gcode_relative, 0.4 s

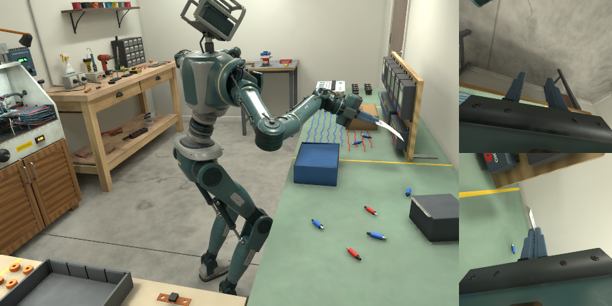R 407 -538 204, 69 -61 -40, 31 -25 92, 0. L 374 350 181, 25 -1 -97, 48 87 12, 40. Base. Camera -546 -1362 607, 39 84 -39, 89 -45 -8

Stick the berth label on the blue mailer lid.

T1 G91 G1 X36.8 Y57.0 Z-1.9 A0.1 B0.1 C-2.1 S0.3
